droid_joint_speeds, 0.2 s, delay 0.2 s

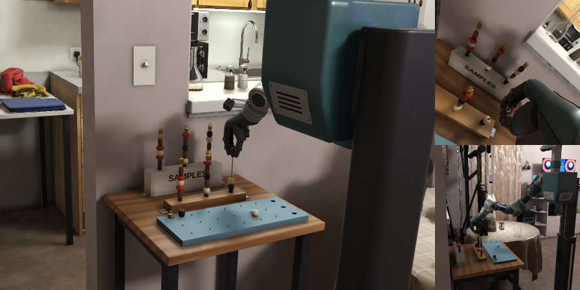R joints 29 30 -31 98 19 -73 32, 607 -158 152, 5 -1 -100, 100 1 5, 7, tips 15 36 124, 24 59 125, 7 57 125, -9 41 61, -22 40 55. Torso joints 837. Base. Camera -636 640 574, 83 -49 -26, -50 -86 5

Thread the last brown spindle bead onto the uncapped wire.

[-0.09, 0.01, -0.13, -0.21, -0.08, 0.32, 0.08, 1.00, 0.000, 0.000, 0.000, 0.000, 0.000, 0.000, 0.000, 0.000, 0.000, 0.000, 0.000, 0.000, 0.000, 0.000, 0.000, -0.003, 0.000, 0.000, 0.00]
